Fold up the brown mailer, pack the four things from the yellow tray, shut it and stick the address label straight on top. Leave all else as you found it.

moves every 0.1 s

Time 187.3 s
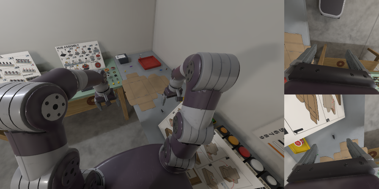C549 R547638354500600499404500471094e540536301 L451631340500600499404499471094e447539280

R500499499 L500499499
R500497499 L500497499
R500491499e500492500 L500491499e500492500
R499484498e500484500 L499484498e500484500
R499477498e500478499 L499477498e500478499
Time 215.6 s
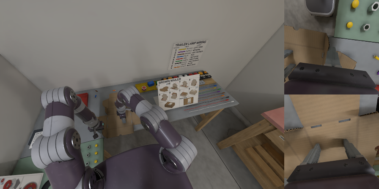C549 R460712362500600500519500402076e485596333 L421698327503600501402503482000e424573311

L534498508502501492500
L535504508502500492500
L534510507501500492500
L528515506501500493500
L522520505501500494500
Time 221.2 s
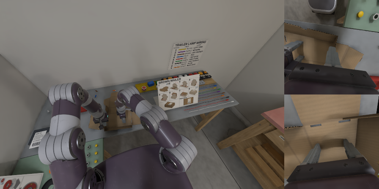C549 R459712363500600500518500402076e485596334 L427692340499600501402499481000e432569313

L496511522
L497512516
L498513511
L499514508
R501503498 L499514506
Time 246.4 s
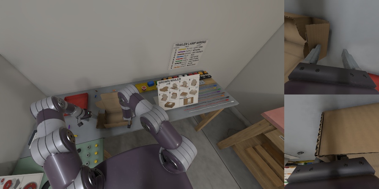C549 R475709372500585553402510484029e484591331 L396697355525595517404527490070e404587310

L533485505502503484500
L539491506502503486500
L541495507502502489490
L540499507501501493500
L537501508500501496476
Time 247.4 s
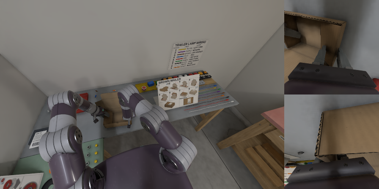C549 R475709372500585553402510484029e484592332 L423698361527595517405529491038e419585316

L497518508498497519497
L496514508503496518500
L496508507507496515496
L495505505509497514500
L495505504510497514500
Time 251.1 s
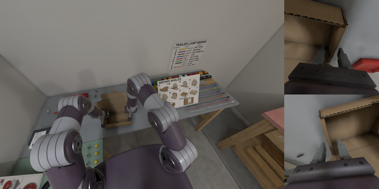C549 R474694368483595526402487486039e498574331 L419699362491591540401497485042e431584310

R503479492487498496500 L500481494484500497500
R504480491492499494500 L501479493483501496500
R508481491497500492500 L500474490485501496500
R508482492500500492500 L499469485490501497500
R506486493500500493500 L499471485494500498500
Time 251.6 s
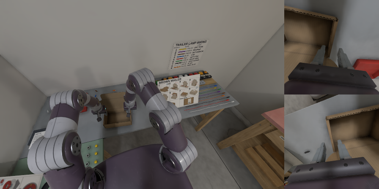C549 R476685364492599514401494486039e500566327 L419689359496598518401499486042e431574307

R505491495500500495500 L499480489497500498500
R503495498 L499490494498500499500
L499496498
L500498499
hold
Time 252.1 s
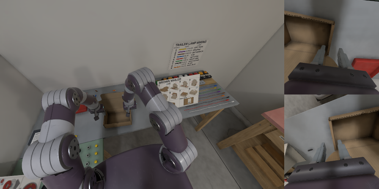C549 R477682363498599514401500486039e500564325 L418682356498599514401500486042e431570305

hold
hold
hold
L501500499
R501500498 L501499498
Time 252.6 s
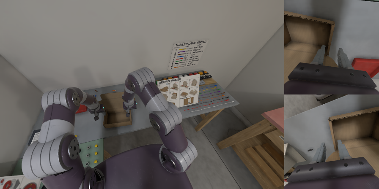C549 R477682363498599514401500486039e499564326 L418682356498599514401500486042e431570305

hold
hold
R501499499 L501499499
hold
R505499501500500500495 L498499499499502500500
R525495508499498499500 L482495500497514501500
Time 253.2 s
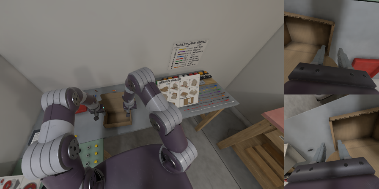C549 R478682363498599514401500486035e500564326 L418682355498599514401500487042e431570305

R547492516498496499495 L465491500495526502500
R558490520495493500500 L456489500494532503500
R559491522493491499500 L455488500493533503500
R554494523492492498500 L459489501494531502500
R547497522494495497500 L464490500495527501500
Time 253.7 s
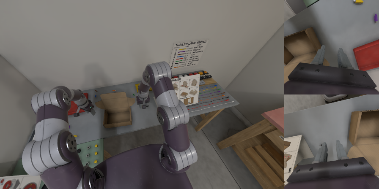C549 R504678373498600505403499474030e517562333 L398677356500600504408498539042e419573306

R533499515496497497500 L474493499496519501500
R519499509498498498500 L485496499498511501500
R508499503 L494498499
R503499501 L498498499500501500500
hold
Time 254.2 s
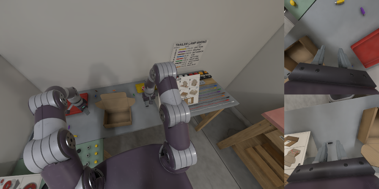C549 R513678378500600500404500471030e523564336 L390675356500600500417500556042e416575306

hold
hold
B501497503
B505488514
B511476528
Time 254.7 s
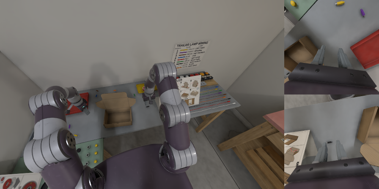C549 R514677378500600501404500471030e524564337 L391675357500600500417500556042e417575307

B517463542
B522453553
B526447561
R501499499 B529443566
B528443566
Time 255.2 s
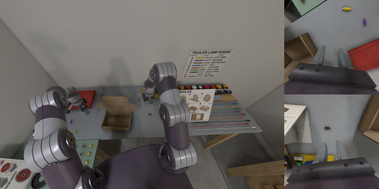C549 R513678378500600501404500471030e521564334 L390675356500600500417500556042e414575306

B526447562
B523453555
B518462544
B512474530
B506488514
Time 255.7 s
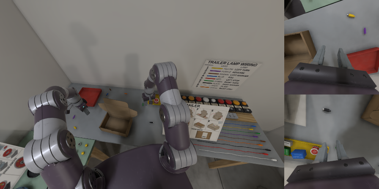C549 R513678377500600500404500471030e521564335 L389675355500600500417500556042e414575305

hold
hold
R499499498500500500500
R502500501
hold
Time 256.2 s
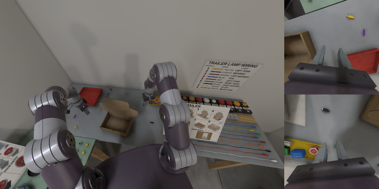C549 R514678378500600500404500471030e523564337 L390675356500600500417500556042e416575307

hold
hold
hold
R491509519500509500500
R483520539500519500500
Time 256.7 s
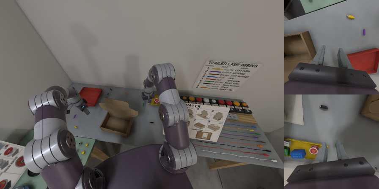C549 R511680384500600500402500479030e522566339 L390675356500600500417500556042e415575307

R480525546500521500500
R482522541501519500500
R487514528501514501500
R493506514501508501500
R498501505
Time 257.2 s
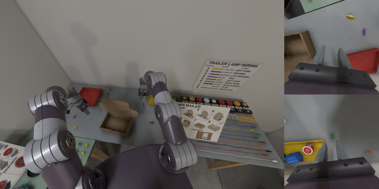C549 R505689398500600499400500504030e518584347 L390675356500600500417500556042e416575306

R500500501
R500500501
hold
hold
hold
hold
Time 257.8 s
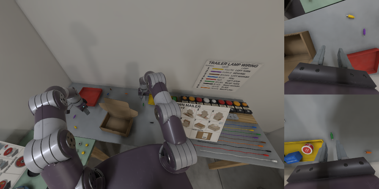C549 R504689399500600500400500504030e518585347 L390675356500600500417500556042e416575306

hold
hold
R500499498
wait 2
R501499499
hold
R501502499
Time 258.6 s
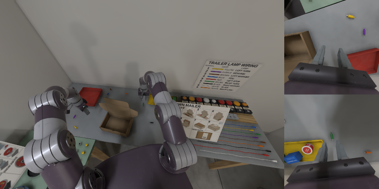C549 R504689399500600500400500504030e518585347 L390675356500600500417500556042e416575306

R500518500500501500500
R500536501
R500546502
R501545502501501500500
R501534500
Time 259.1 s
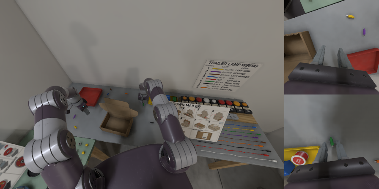C549 R504708399500600499400500506030e517599350 L390675356500600500417500556042e416575306

R500522499501501500485
R500510499
R500503499
hold
R500499499500502500500
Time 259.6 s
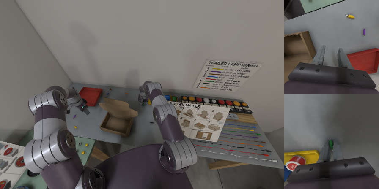C549 R504712399500600500400500506015e517605351 L390675356500600500417500556042e416575306

R500499500500513500500
R500499500501526501500
R499499499501532501500
R499499499500533500500
R499499499500534500500
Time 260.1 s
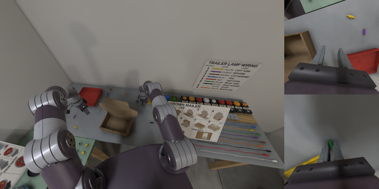C549 R504712400500600500415500552015e516605351 L390675356500600500417500556042e416575306

R499499499500531500513
R499499499500520501500
hold
R501499499500501500500
R501496499
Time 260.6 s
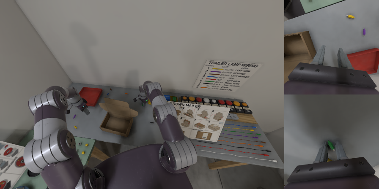C549 R503712400500600500430500571028e516605351 L390675356500600500417500556042e416575306

R500485499
R500474498
R500479499
R501491498
hold
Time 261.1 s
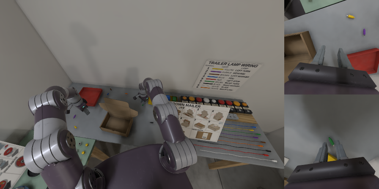C549 R503705400500600500430500571028e516599350 L390675356500600500417500556042e416575306

hold
hold
hold
R509485501500494500512
R520472504500487500538
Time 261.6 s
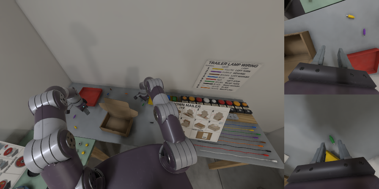C549 R506701400500600500426500567054e517597350 L390675356500600500417500556042e416575306

R534472507500479500500
R544482508500473500514
R549488510500470500500
R550488511500469499500
R545489509500472499500
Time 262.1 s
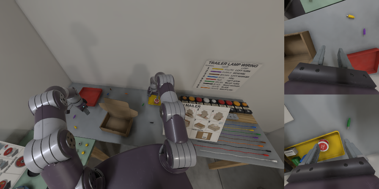C549 R525693405499600500404499529080e530591351 L390675356500600500417500556042e415575306

R539490508500475499500
R527493504500483499500
R516495502500490499500
R507497500
hold
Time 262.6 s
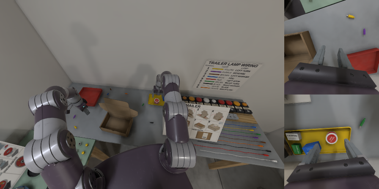C549 R538690407500600500400500502080e537591351 L390675356500600500417500556042e415575306

R500499499
hold
hold
R500516500500500500496
R500533500
R500537499
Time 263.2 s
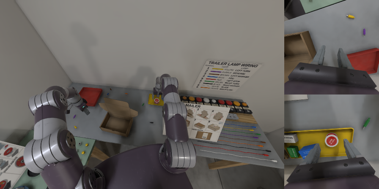C549 R538697408500600499400500502076e537596353 L390675356500600500417500556042e415575306

R500529500501500500500
R500524499
R500521499
R500512499
R500504499
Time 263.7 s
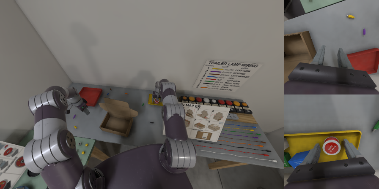C549 R538709408500600500400500502076e537607354 L390675356500600500417500556042e415575306

hold
R500499498500500500462
hold
hold
hold
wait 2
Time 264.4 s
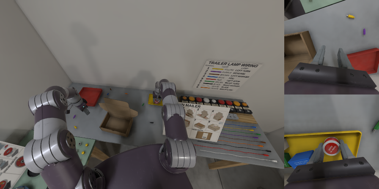C549 R538710408500600500400500502051e537607354 L390675356500600500417500556042e415575306

R500481499
R498463497
R492453487502501500500
R486454473502503500500
R480456463502504500500
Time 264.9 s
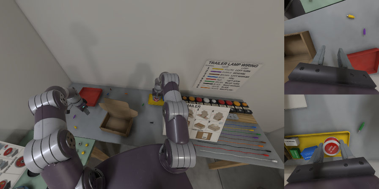C549 R534691401500600503400500504051e536588350 L390675356500600500417500556042e415575306

R476458458502504499500
R475461456501504499500
R474461455500503499500
R474461455500503499500
R474462455
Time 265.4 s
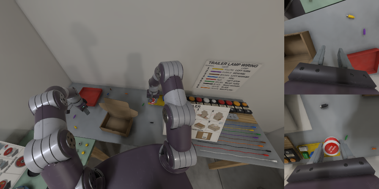C549 R521672379503600507401502510051e528561334 L390675356500600500417500556042e416575306

R473462455499501500500
R472463454498501500500
R470465455
R466468455498501501500
R461476456498501502500
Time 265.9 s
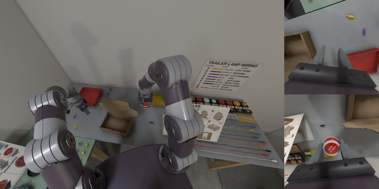C549 R505654357503600506401502512051e522545313 L390675356500600500417500556042e416575307

R456484459498501502500e485487476 Le500502501
R450495464497501502500
R446506469497501502500
R446518476498502502500
R447525482499503502500
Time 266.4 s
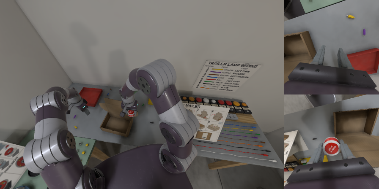C549 R482656343502600503401502514051e510545306 L390676356500600500417500556042e416576307

R448532487499503502500
R449536491500503501500
R451539494501503501500
R452539495501504502500
R457537497502504502500
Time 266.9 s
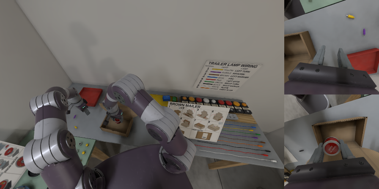C549 R454677339503600503402502521051e489561311 L390676356500600500417500556042e416576306

R462533498502503502500
R474522499502502502500
R486512499
R495505499501501501500
R499501499
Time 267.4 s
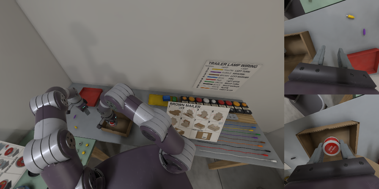C549 R444686339502600505403500524051e480573312 L390676356500600500417500556042e416576306

hold
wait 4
R502499500
hold
hold
hold
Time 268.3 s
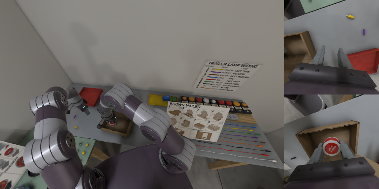C549 R444686339501600505403500524051e480573312 L390676356500600500417500556042e416576306

R502521501
R503543503
R503554502
R501550501
R502536500
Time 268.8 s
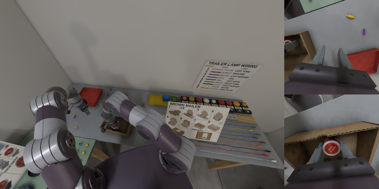C549 R445708340502600505403501524051e475588316 L390676356500600500417500556042e416576306

R502520499501500501513
R501506499
hold
hold
hold
hold
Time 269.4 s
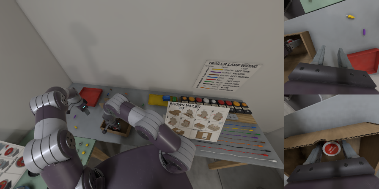C549 R445711340502600505403500524064e474593317 L390676356500600500417500556042e416576306

R501477499
R503455499
R508444499500497501500
R518446499500494500505
R532451500500490500500
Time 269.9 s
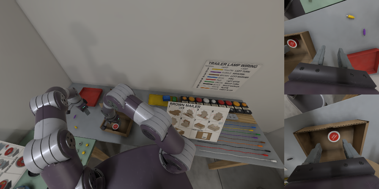C549 R449689340500600506402499519069e480575314 L390676356500600500417500556042e416576307

R545457500500488500504
R552458500500488499500
R553458500500491498504
R553460501500494498500
R554460504500496497504
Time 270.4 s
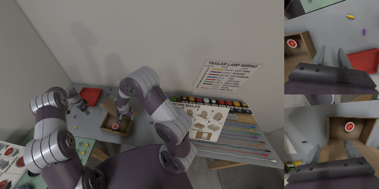C549 R472670340499600507400499503077e500553310 L390676356500600500417500556042e416576306

R554463511500497497500
R554468518500498498505
R554475527
R553483534500499499504
R550493541
